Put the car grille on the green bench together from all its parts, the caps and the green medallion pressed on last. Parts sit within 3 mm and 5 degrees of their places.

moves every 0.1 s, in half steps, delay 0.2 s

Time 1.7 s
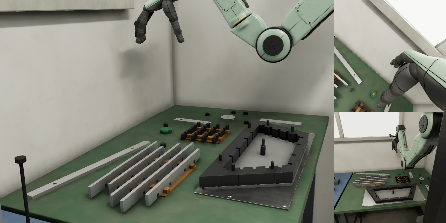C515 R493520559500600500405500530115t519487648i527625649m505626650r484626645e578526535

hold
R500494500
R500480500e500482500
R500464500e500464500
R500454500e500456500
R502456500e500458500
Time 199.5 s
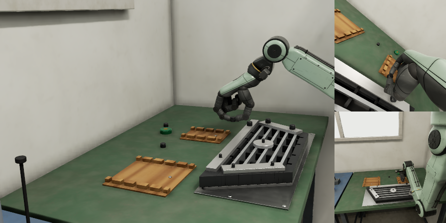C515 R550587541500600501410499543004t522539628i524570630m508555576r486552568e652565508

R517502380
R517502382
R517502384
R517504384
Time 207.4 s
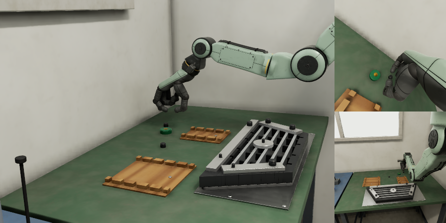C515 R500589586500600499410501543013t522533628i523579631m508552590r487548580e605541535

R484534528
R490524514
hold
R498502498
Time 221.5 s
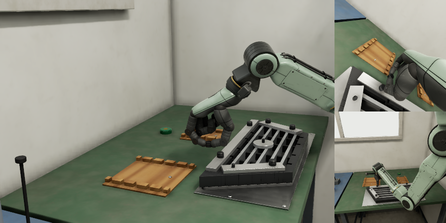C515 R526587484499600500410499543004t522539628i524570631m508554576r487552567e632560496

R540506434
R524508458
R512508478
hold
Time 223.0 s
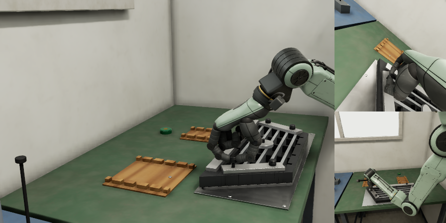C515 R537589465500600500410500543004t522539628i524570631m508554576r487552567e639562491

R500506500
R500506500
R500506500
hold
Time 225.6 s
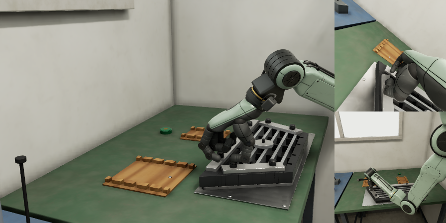C515 R533590467500600499410500543010t521536625i524578630m508553589r487548580e636561491

Rt502497506
R498522504t502496506
R498514506t502496507
R498504510t501495507
R498494522t500493506i499502500
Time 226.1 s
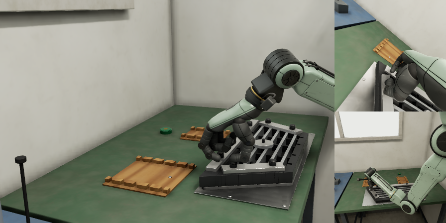C515 R533590467500600499410501543010t522536626i524578630m508553589r487548580e636561491

R500492546t499490505i499506500
R500492572t499487502i499509500
R494498596t499489498i499509500
R491506610t499497496
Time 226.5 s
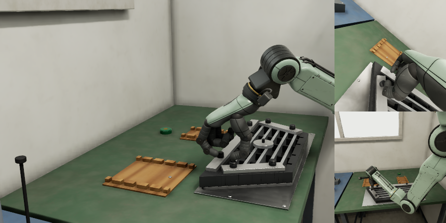C515 R533588472501600500410501543018t523529633i523580630m508553589r487548580e636561493

R487514616t499501496
R479512618t499503497
R475512618
R471512616
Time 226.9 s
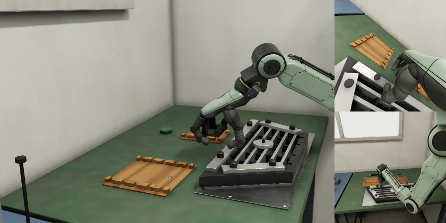C515 R531589495500600499410501543030t522521630i522589630m508553589r487548580e639563500

R467512614
R459512612
R453512610
R449510608
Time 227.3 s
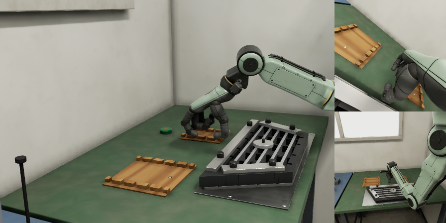C515 R525592521501600499410501543029t522523629i522589630m508553589r487548580e635561506

R445510606
R443510604
R441510602
R438508600
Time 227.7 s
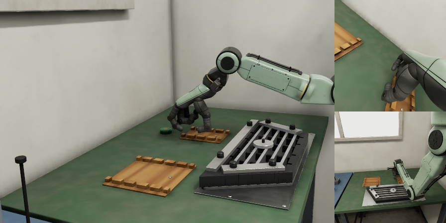C515 R514594545501600499410501543029t522523629i522589630m508553589r487548580e623557515

R440506592
R446506578
R460504554
R474502530
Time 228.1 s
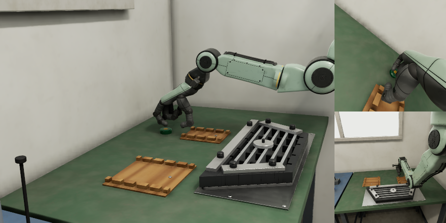C515 R501597568501600499410501543029t522523629i522589630m508553589r487548580e609547527

R488500512
hold
hold
hold
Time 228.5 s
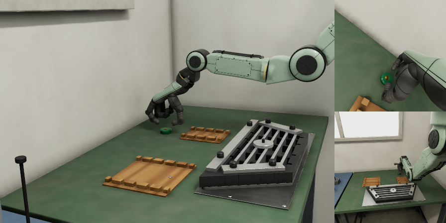C515 R495597576500600500410501543029t522523629i522589630m508553589r487548580e603540532

hold
R500512500
R500522498
R500524498
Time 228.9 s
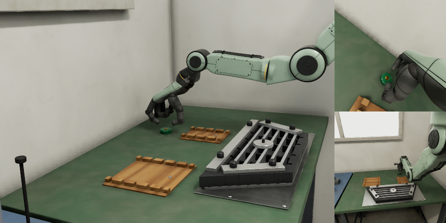C515 R495597576500600500410500543029t522523629i522589630m508553589r487548580e603540532

R500522500
R500518500
R500512500t500501500i500498500
R500508500t501505500i501495500
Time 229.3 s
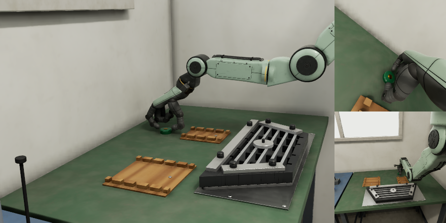C515 R495602576500600500410500543029t522523629i522589630m508553589r487548580e603540532

hold
Ri500495500
R500500500t499500500i499500500
Rt500502499i500497499m500500499r500500499
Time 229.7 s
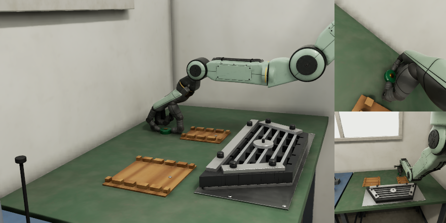C515 R495604576500600500410500543024t522526629i523586630m508553589r487548580e602540532

Rt500505499i501494498m500500496r500500496
Rt501508498i502492497
Rm500500496r500500496
Rt501509498i501491498m500500496r500500497
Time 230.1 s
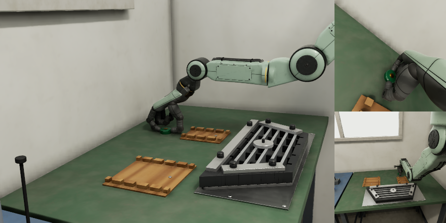C515 R495604576500600500410500543022t522527628i523584630m508553588r487548578e602540532

R500494500m500500496r500500497
R502486498m500500496r500500497
R514478488m500500496r500501497
R530474474
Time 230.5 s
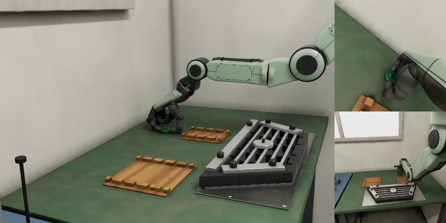C515 R495604576500600500410500543021t523528629i523583630m508553582r487549574e603540532

R546476456m500500497r500501497
R558480442m500501497r500501497
R568484432
R576484428
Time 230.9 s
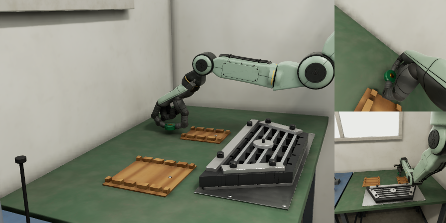C515 R501599571500600500410500543021t523528629i523583631m508553578r487550571e609547528

R582486422r500502499
R588486416
R590484412
R592484410
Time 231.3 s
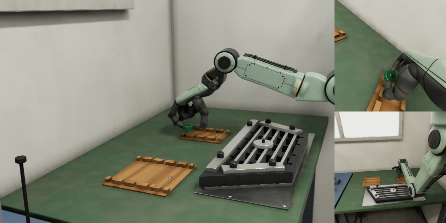C515 R515595557499600501410499543021t523528629i523583631m508554576r487550568e626557518

R592484410
R592484412
R594484410
R592484410
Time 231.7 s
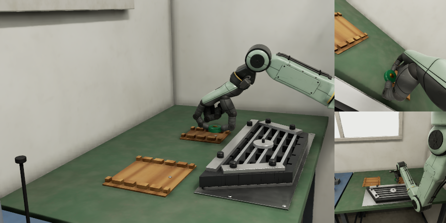C515 R537591535499600501410499543021t523528629i523583631m508554576r487552567e646564508

R586486416
R574492428
R556498446
R534502468
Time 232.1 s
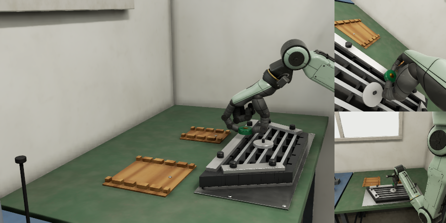C515 R557587516499600501410499543021t523528629i523583631m508554576r487552567e665566504

R516504484
hold
hold
hold
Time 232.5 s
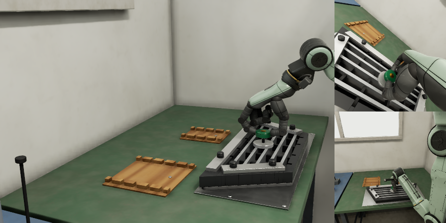C515 R565587508500600500410499543021t523528629i523583631m508554576r487552567e673565505

hold
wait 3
R498504498
R498506498
R498508500
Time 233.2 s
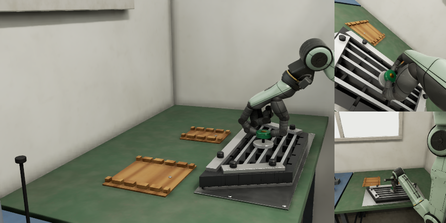C515 R565588508500600500410500543021t523528629i523583631m508554576r487552567e673565505

R500508500
R500506500
R500506500
R500506500
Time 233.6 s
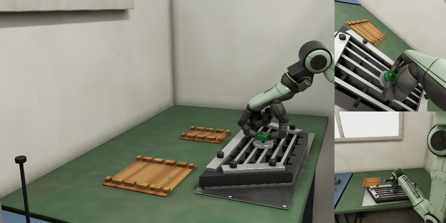C515 R565589507500600500410500543021t523528629i523583631m508554576r487552567e673565505

R500508500
hold
hold
Rt499508497i502491496
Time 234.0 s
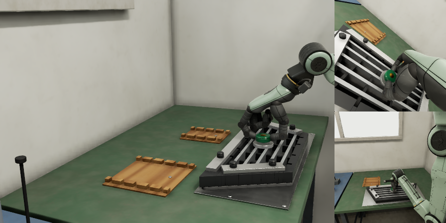C515 R565590507500600500410500543021t523528629i523583631m508554576r487552567e674565505

hold
Rt499506498i501493497
R500502500t500502500i500498500
R500504500t501500500i499500500
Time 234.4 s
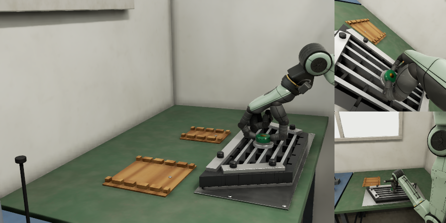C515 R565591507500600500410500543021t522528629i523583630m508554576r487552567e674565505

Rt501499500i500501500
Rt500499500
Rt500498500i500501500
Rt500496500i500502500
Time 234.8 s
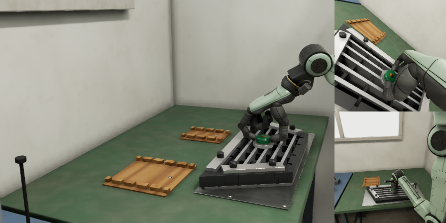C515 R565591507500600500410500543023t523528629i522585631m508554576r487552567e674565505

R500490500t499494500i499505499m500499504r500498503
R498482502t499496500m500500507r500497507
R488480504t499499500m500500507r500497508
R478484508m500500507r500498508
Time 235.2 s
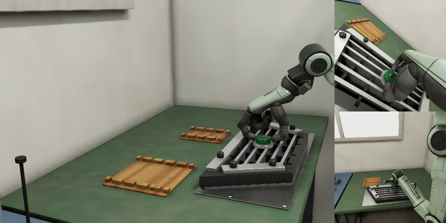C515 R565590507500600500410500543028t523523629i522587631m508554577r487552568e674565505

R470494512i500500501m500499506r500499505
R468502514m500499505r500500504
R478510510
R492518504i500499500m500500502
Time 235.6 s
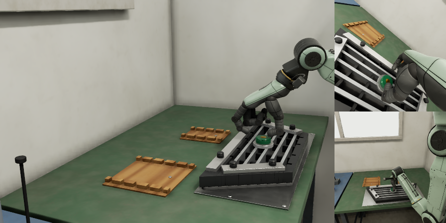C515 R561587509500600500410500543030t522522629i522590630m508553586r487548578e668566504

R498520500
R500524500
R498528500
R498532500t501498503
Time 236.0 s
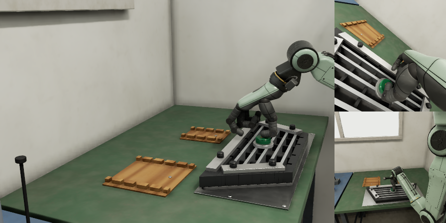C515 R558589510500600500410500543028t521524627i522590631m508552589r487549580e666566504

R500532502
Rt502497504
hold
Rt501496505
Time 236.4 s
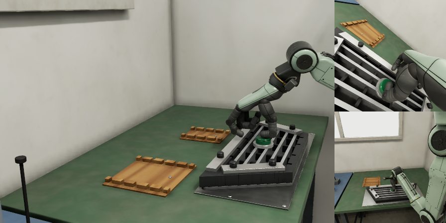C515 R558590510501600499410501543027t521525626i522590631m508553590r487549580e665566504

R500528502
R500520502
R500510502t501495506
R496488500
R490462500t501495505
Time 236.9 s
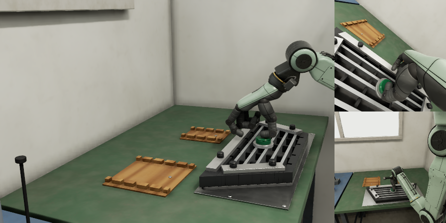C515 R558589510501600499410502543028t522524628i522590631m508553590r487549580e665566504

R474434502t501498501
R460416502t500502497
R450410502
R446408502t499503497
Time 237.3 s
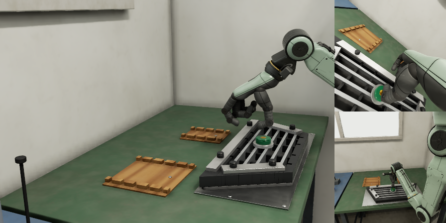C515 R554579511500600500410500543032t523520632i522590631m508553590r487549580e659566504

R448412502
R452420502
R464438502
R478460502
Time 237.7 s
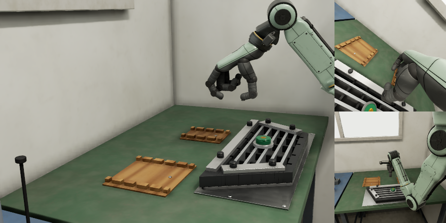C515 R542559511500600500410500543029t522523629i522590631m508553590r487549580e636562503

R490482502
hold
R500500500
hold
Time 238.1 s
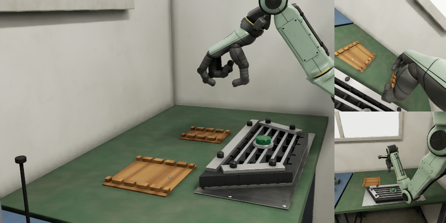C515 R538552512500600500410500543029t522523629i522590631m508553590r487549580e625558503

hold
hold
hold
hold
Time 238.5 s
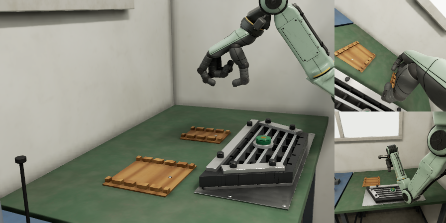C515 R538552512500600500410500543029t522523629i522590631m508553590r487549580e625558503

hold
hold
hold
hold
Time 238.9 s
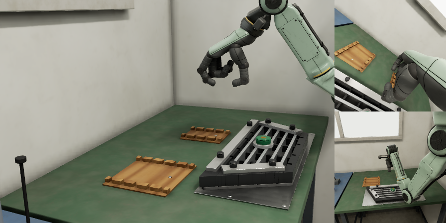C515 R538552512500600500410500543029t522523629i522590631m508553590r487549580e625558503

done
